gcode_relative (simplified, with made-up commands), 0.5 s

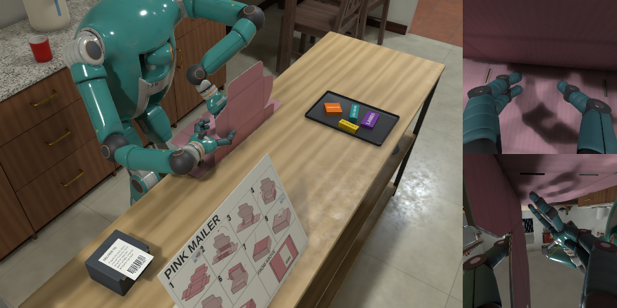R 505 -107 91, -15 97 -18, -99 -15 1, 79, tips 0 -48 145, 12 48 147, -12 48 147. L 498 -2 23, 63 11 -77, 5 -99 -9, 56, tips 0 37 146, 12 -36 146, -12 -37 147. Base. Camera 1178 -984 995, -43 60 -68, 81 58 0

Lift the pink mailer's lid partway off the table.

T1 G91 G1 X3.2 Y-2.2 Z7.1 A0.3 B0.4 C2.1 S76.8
T1 M100 (thumb) 0.0 -1.1 0.0
T2 G91 G1 X0.0 Y0.0 Z0.0 A0.0 B0.0 C0.0 S66.4
T2 M100 (thumb) 0.0 1.2 -1.0
T2 M100 (middle) 0.0 -0.8 -1.1
